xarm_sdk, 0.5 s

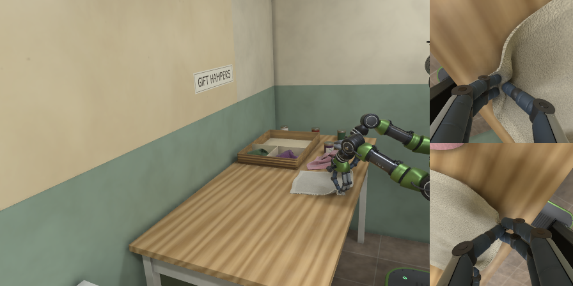R 431 -123 847, 7 4 -100, -85 -52 -8, 0, tips 0 -4 145, 12 8 147, -12 2 145. L 443 61 800, -4 3 -100, 82 -58 -5, 2, tips 0 10 146, 12 -8 148, -12 -9 148. Base. Camera 225 1556 1500, 47 -83 -29, -88 -47 -8
right.set_servo_cartesian([431.2, -123.3, 846.8, -175.2, -0.2, -58.2])
right.set_gripper_position(0)
right.move_thumb(0.0, -3.9, 145.1)
right.move_index(11.5, 8.4, 147.5)
right.move_middle(-11.5, 2.1, 145.5)
left.set_servo_cartesian([443.4, 60.7, 799.9, -177.1, -0.4, 54.7])
left.set_gripper_position(12)
left.move_thumb(0.0, 10.0, 146.1)
left.move_index(11.5, -8.2, 147.7)
left.move_middle(-11.5, -9.4, 147.8)
base.move(0.0, 0.0, 0.0)

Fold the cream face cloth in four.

right.set_servo_cartesian([431.7, -123.2, 846.7, -175.2, -0.2, -58.2])
right.set_gripper_position(1)
right.move_thumb(0.0, 11.6, 136.7)
right.move_index(11.5, -6.3, 140.8)
right.move_middle(-11.5, -7.6, 140.6)
left.set_servo_cartesian([446.2, 64.1, 814.2, -177.0, -0.3, 54.8])
left.set_gripper_position(0)
left.move_thumb(0.0, -7.2, 136.9)
left.move_index(11.5, 7.2, 140.6)
left.move_middle(-11.5, 5.4, 140.5)
base.move(0.0, 0.1, 0.0)
